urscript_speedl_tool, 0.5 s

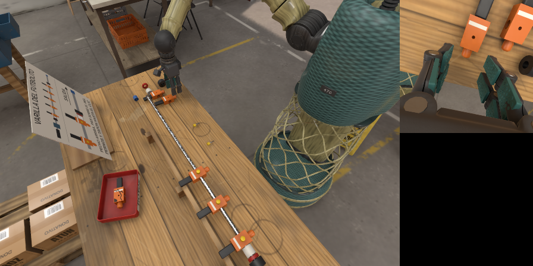R -156 663 791, 1 100 0, -51 0 86, 50. Base. Camera 734, -4 79 61, 100 4 0

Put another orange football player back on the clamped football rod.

speedl(in_tool([0.001, -0.001, 0.015, 0.00, 0.00, 0.04]), a=5)
rq_move(141)
set_base([0.000, 0.000, 0.000])
